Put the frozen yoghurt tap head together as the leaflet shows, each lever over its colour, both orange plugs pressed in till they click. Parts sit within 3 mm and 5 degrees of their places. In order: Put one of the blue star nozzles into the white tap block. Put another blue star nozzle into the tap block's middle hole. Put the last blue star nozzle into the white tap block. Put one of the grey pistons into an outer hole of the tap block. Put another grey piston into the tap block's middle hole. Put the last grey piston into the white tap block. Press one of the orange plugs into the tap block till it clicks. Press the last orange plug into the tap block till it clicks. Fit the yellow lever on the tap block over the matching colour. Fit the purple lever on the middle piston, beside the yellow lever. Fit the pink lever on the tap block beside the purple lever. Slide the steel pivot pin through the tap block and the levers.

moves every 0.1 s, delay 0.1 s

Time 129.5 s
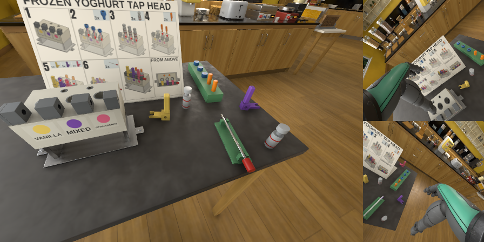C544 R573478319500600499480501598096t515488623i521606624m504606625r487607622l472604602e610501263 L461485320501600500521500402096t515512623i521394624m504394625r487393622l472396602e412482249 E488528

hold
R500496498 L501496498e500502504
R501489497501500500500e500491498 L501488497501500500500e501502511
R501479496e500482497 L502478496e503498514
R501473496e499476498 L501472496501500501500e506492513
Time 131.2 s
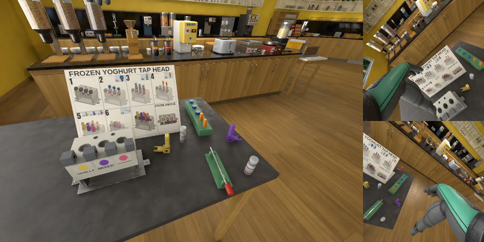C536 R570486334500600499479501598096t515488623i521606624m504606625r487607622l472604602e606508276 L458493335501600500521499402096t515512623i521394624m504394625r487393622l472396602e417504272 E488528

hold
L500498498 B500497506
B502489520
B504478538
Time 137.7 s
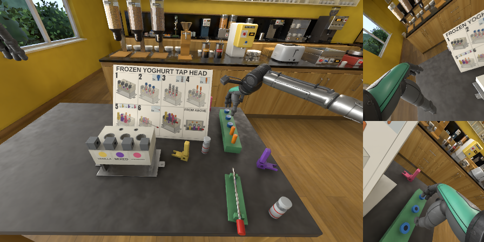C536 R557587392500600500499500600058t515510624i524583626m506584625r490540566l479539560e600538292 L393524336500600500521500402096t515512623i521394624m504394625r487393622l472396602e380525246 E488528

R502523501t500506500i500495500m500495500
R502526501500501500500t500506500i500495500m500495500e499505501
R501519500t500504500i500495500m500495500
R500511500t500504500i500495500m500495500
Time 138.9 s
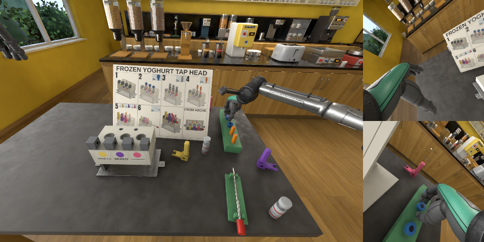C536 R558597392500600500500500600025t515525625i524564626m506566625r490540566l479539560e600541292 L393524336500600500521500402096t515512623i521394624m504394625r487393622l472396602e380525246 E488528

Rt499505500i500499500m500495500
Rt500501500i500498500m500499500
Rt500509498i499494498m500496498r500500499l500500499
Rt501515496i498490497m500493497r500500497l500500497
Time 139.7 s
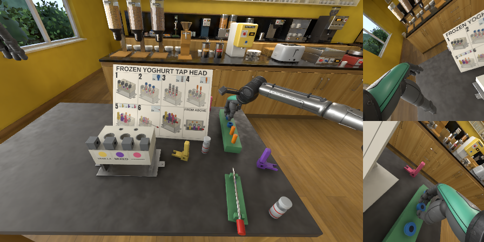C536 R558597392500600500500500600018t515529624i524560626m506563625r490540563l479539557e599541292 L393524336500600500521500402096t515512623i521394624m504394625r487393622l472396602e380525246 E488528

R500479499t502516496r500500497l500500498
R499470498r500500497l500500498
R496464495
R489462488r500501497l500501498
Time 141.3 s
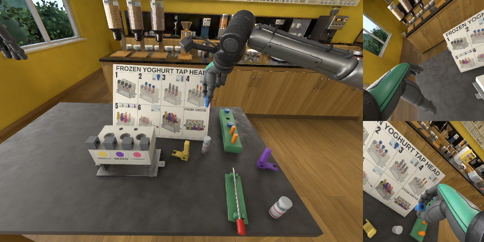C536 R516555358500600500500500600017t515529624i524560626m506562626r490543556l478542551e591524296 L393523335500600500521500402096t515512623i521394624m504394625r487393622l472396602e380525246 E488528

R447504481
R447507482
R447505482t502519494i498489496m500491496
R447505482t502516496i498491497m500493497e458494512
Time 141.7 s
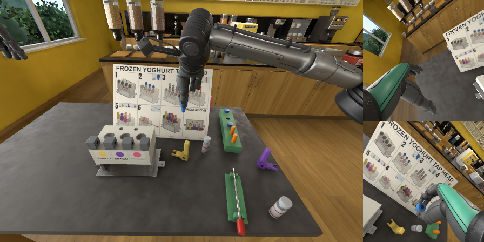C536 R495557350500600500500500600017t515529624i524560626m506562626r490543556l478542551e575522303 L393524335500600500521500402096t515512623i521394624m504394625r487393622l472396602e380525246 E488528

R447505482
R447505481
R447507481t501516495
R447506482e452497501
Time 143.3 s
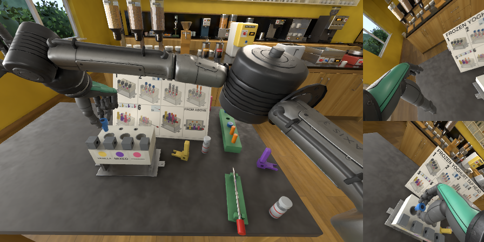C536 R441563331500600500500500600017t516528624i524560626m506562625r490543556l478542551e528521303 L393523335500600500521500402096t515512623i521394624m504394625r487393622l472396602e380525246 E488528

hold
R502504500500500499500
R502508501499500498500e500498499
R502512501e500500500
R500513500e499505501
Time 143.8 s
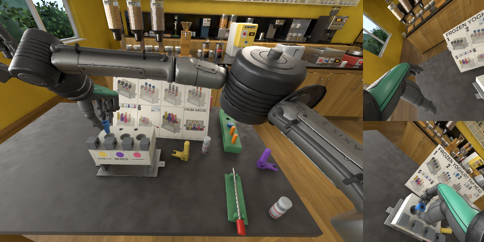C536 R442566332502600499500501600017t516528624i524560626m506562625r490543556l478542551e528522303 L393524336500600500521500402096t515512623i521394624m504394625r487393622l472396602e380525246 E488528

R500516499e499508502
R500515500e501508502
R501515500e501507502
R500514499
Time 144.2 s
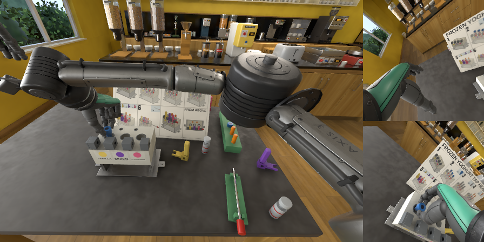C536 R442572331502600499500501600017t516528624i524560626m506562625r490543556l478542551e528525303 L393524336500600500521500402096t515512623i521394624m504394625r487393622l472396602e380525246 E488528

R500508499
hold
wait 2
Rt501508498i499496499m500496498
Rt500501500i500499500m500499500
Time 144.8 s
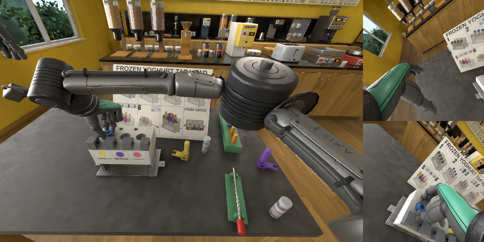C536 R442574331502600499500501600018t516528624i524560626m506562625r490543556l478542551e528525304 L393523336500600500521500402096t515512623i521394624m504394625r487393622l472396602e380525246 E488528

Rt500499500i500501500m500501500
Rt500499500i500502500m500502500
Rt500498500i500502500m500502500
Rt500498500i500503500m500503500
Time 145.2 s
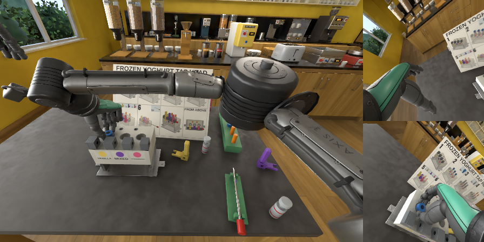C536 R442574331502600499500501600022t515526625i524562626m506564626r490543556l478542551e528525304 L393524336500600500521500402096t515512623i521394624m504394625r487393622l472396602e380525246 E488528

Rt500493500i500511500m500508500r500500503l500499503
Rt500488500i500515500m500513500r500499504
Rt500484500i499518500m500516500r500498507l501498506
Rt500490500l500499503
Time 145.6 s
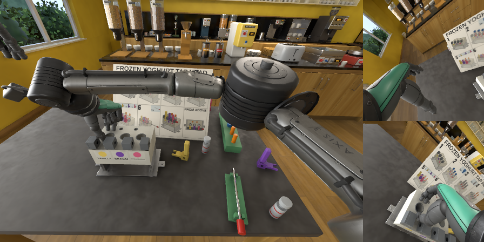C536 R442574331502600499500501600043t515517625i524575626m506575626r490542559l478541554e528525304 L393524336500600500521500402096t515512623i521394624m504394625r487393622l472396602e380525246 E488528

Rr499500503l500500503
Rr500500502l500500502
Rr500500502
hold
Rr500500502l501500501
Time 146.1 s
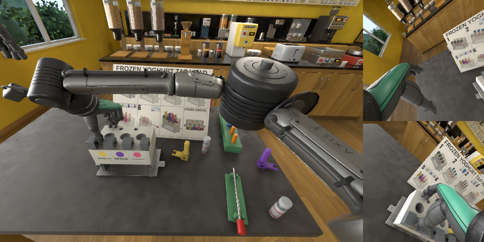C536 R442574331502600499500501600059t515509625i523584626m506583626r490541566l479540559e528525304 L393524336500600500521500402096t515512623i521394624m504394625r487393622l472396602e380525246 E488528

Rr500499501
hold
Rl500499501
R500494500
R500484500
R505476502
R514473504500498500500
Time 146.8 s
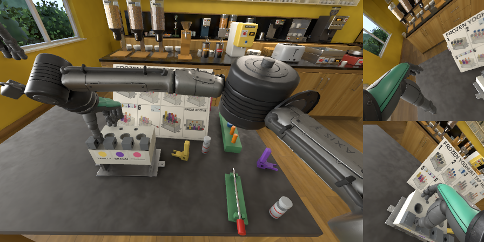C536 R442570331502600499500501600059t515509625i523584626m506583626r490540566l479539560e528523303 L393524336500600500521500402096t515512623i521394624m504394625r487393622l472396602e380525246 E488528

R528478508500497500500
R542488513500495500500e546493509
R552497516500495500500
R555499517500494500500
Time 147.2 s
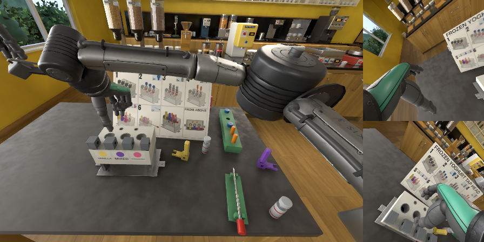C536 R455564336502600500495500600059t515509625i523584626m506583626r490540566l479539560e545521307 L393524336500600500521500402096t515512623i521394624m504394625r487393622l472396602e380525246 E488528

R555500516500494500500
R554500517500494500500e557505497
R554500517500494500500e557505492
R555500517500494500500e554506488
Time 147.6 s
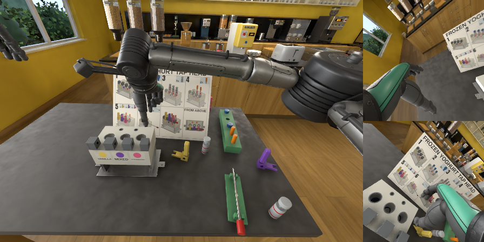C536 R477564343501600500487500599059t515509625i523584626m506583626r490540566l479539560e569523306 L393524336500600500521500402096t515512623i521394624m504394625r487393622l472396602e380525246 E488528

R555499516500494500500e550508485
R555499516500495500500e547509482
R554500516499494500500e545509479
R554500517499494500500e541508477
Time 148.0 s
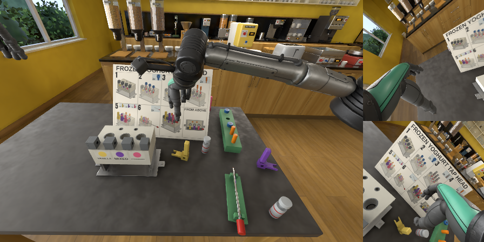C536 R499563350501600500478500598059t515509625i523584626m506583626r490540566l479539560e589527298 L393524336500600500521500402096t515512623i521394624m504394625r487393622l472396602e380525246 E488528

R554500517500494500500e538508475
R554499517500494500500e533507475
R554500516500494500500
R554500517500495500500
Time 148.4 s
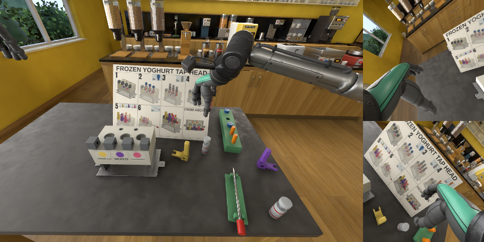C536 R522564357501600500470500595059t515509625i523584626m506583626r490540566l479539560e603530288 L393524336500600500521500402096t515512623i521394624m504394625r487393622l472396602e380525246 E488528

R554502518500494500500
R553506519500493500500
R549514521501493500500
R542524523501493500500
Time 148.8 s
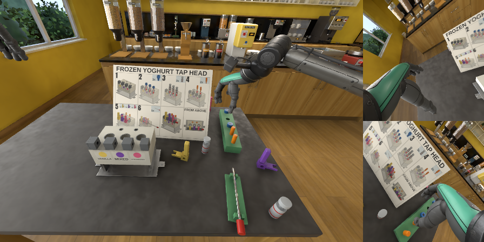C536 R543565365500600500461500592059t515509625i523584626m506583626r490540566l479539560e611534280 L393524336500600500521500402096t515512623i521394624m504394625r487393622l472396602e380525246 E488528

R532535523500493500500
R522543523500493500500
R511542520500494500500e495507507
R504533514501496500500
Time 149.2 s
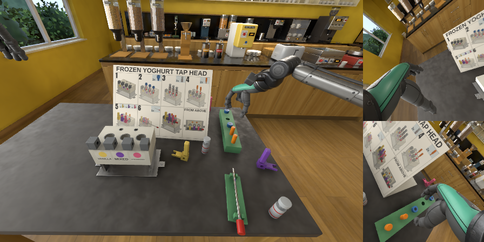C536 R555581374500600500452500588059t515509625i523584626m506583626r490540566l479539560e611538281 L393524336500600500521500402096t515512623i521394624m504394625r487393622l472396602e380525246 E488528

R501519508501498500500
R500508503
hold
hold
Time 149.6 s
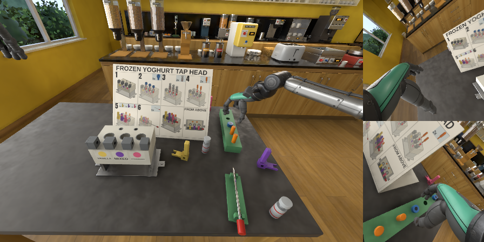C536 R556587377500600500450500587059t515509625i523584626m506583626r490540566l479539560e610538282 L393523335500600500521500402096t515512623i521394624m504394625r487393622l472396602e380525246 E488528

R500500499
hold
hold
hold
R500510500t500504500i500497500m500495500
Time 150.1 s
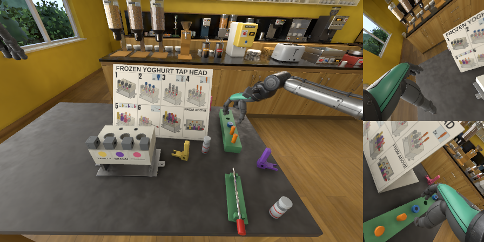C536 R556587377500600500450500587059t515509625i523584626m506583626r490540566l479539560e610539282 L393523336500600500521500402096t515512623i521394624m504394625r487393622l472396602e380525246 E488528

R501520500
R501524499t500505500m500494500
R501518500t500504500i500496500m500494500
R500511500t500504500i500495500m500494500
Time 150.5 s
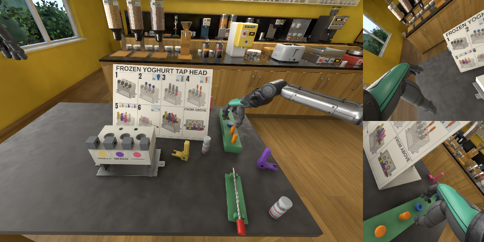C536 R556596377500600500450500587049t515514625i523580626m506576626r490540566l479539560e610541281 L393524336500600500521500402096t515512623i521394624m504394625r487393622l472396602e380525246 E488528

R500506500t500504500i500495500m500494500
Rt500504500i500494500m500494500
Rt499504500i500493500m500494500
Rt499505500i500493500m500494500
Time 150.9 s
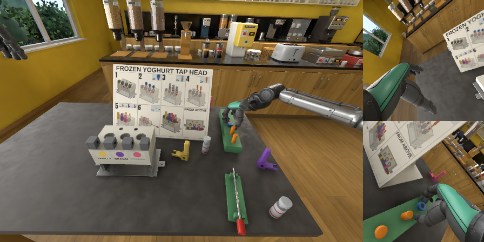C536 R556597377500600500450500587036t515519625i523573626m506569626r490540566l479539560e610541282 L393523336500600500521500402096t515512623i521394624m504394625r487393622l472396602e380525246 E488528

Rt500505500i500493500m500494500
Rt500505500i500493500m500494500
Rt500505499i500493499m500494499
Rt500506499i500493499m500499499
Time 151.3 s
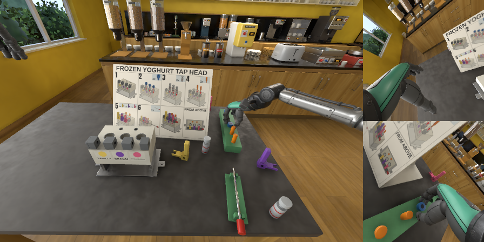C536 R556597377500600500450499587023t515525625i523564626m506563626r490540566l479539560e610541282 L393524336500600500521500402096t515512623i521394624m504394625r487393622l472396602e380525246 E488528

Rt500505500i500493499
Rt500503500i500498500m500497499
Rt501510498i499495498m500492498r500501498l500501498
Rt502514496i499493497m499490497r500500497l501500497
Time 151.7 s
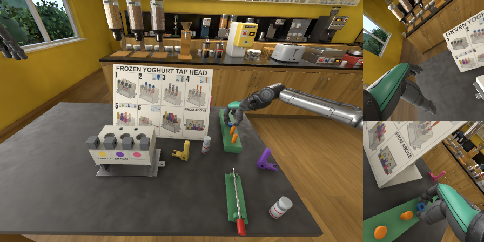C536 R556597377500600500450499587019t515527625i524562626m507562625r490540566l479539559e610541282 L393524336500600500521500402096t515512623i521394624m504394625r487393622l472396602e380525246 E488528

Rt502515496i499492497r500500497l501500497
Rt502516495i498491497m499491496r500500497l501501497
R500497499t501513496i498493498m500493497r500500497l501500497
R500489499r500500497l500500498
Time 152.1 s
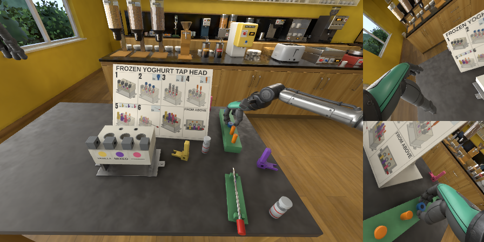C536 R556597377500600500450500587018t515528624i523562625m506561625r490540561l479540555e610541282 L393524336500600500521500402096t515512623i521394624m504394625r487393622l472396602e380525246 E488528

R500479499t501513496i499492497m500492496r500500497l500500498
R498469498m500493497l500500498
R494465495r500501497l500501498
R484465488500502500500i499494498l500501498
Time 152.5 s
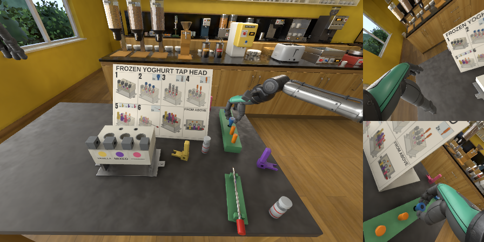C536 R555586376499600500450499587018t515528624i524561625m506561625r491540558l479540553e610539281 L393523336500600500521500402096t515512623i521394624m504394625r487393622l472396602e380525246 E488528

R474469481499504499500e502489497
R465472474499506500500t501515496i499493498m500493497r499501499l500501499e499489501
R460476470500507500500t501517496i499492498m500492497e498491502
R458478469500507500500t501519494i498491497m500491496r499502499e496491504
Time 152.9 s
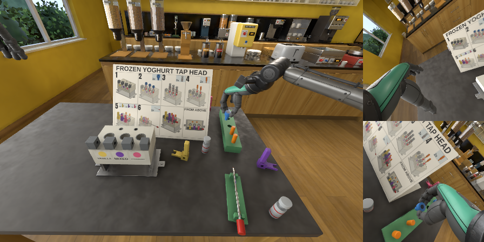C536 R543575367500600500457500590018t515528624i524561625m506561625r490541556l478541551e610535281 L393524336500600500521500402096t515512623i521394624m504394625r487393622l472396602e380525246 E488528

R457479469500507500500i498490497m499490496e492492509
R457478469500507500500e488491513
R457480468499507500500e486490515
R457478470499507500500
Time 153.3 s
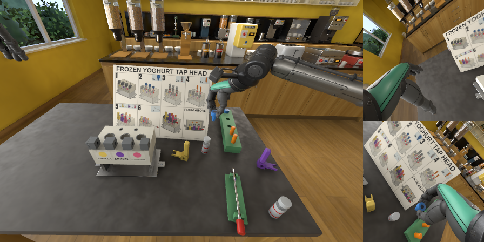C536 R525566354500600501466500594017t515528624i523561625m506561625r490543556l478541551e606531285 L393524336500600500521500402096t515512623i521394624m504394625r487393622l472396602e380525246 E488528

R456481471499507500500
R453484473500507500500
R451488475500507501500
R449493478500507500500e458484525
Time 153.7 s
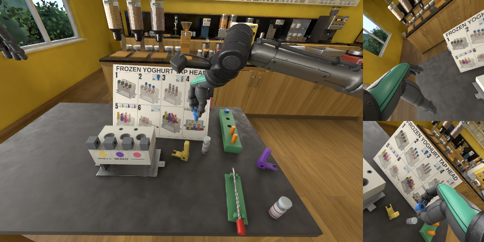C536 R506559342500600500476500597017t515528624i523561625m506561625r490543556l478541551e594526295 L393524336500600500521500402096t515512623i521394624m504394625r487393622l472396602e380525246 E488528

R447497481499507500500
R446502485499507500500
R445505488500507501500
R445509490500507501500t501516496i499491497m500492497e442494515
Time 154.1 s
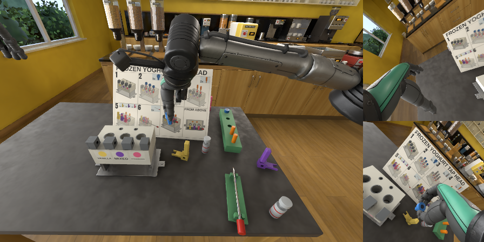C536 R484560336500600500486500599017t515528624i523561625m506561625r490543556l478541551e574522304 L393523335500600500521500402096t515512623i521394624m504394625r487393622l472396602e380525246 E488528

R445510491500507500500t501513496i499492497m500493497e443494510
R446510492500507500500i499493497
R448510492501507500500
R459508493501505501500t501515496i498492498
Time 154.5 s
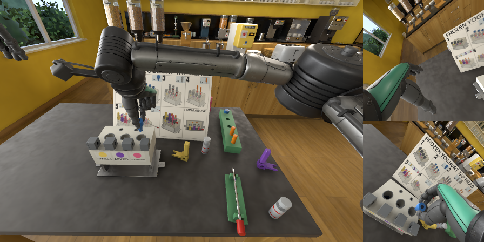C536 R462564332500600500496500600018t515528624i524561625m506561625r490543556l478541551e550521307 L393524336500600500521500402096t515512623i521394624m504394625r487393622l472396602e380525246 E488528

R472505495500503501500t501518495i498491497m500492496
R486502498t501520494i498490497m500491496
R496501499500501500500t501513497i499493498m500494498
hold
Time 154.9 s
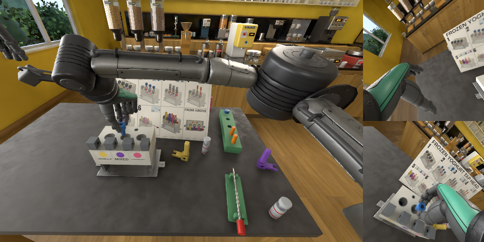C536 R454566331500600500499500600018t515528624i523561625m506561625r490543556l478541551e541522306 L393524336500600500521500402096t515512623i521394624m504394625r487393622l472396602e380525246 E488528

hold
R500499500m500493497
hold
hold
R502504502500500501500
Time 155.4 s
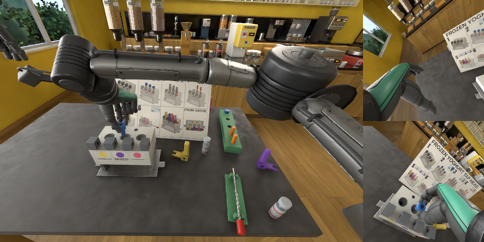C536 R454566331500600500500500600018t515528624i523561625m507561625r490543556l478541551e541522306 L393524336500600500521500402096t515512623i521394624m504394625r487393622l472396602e380525246 E488528

R503510504
R502515504500500501500e505505502
R501516501e501503501
R500516500
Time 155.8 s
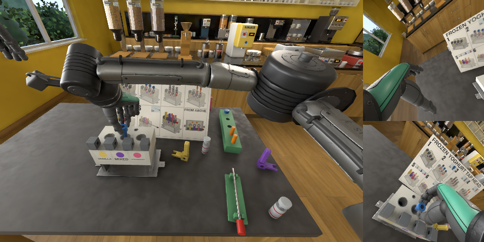C536 R455570332499600500499500600018t515528624i523561625m507561625r490543556l478541551e542523307 L393524335500600500521500402096t515512623i521394624m504394625r487393622l472396602e380525246 E488528

R500513500
R500510499
hold
hold
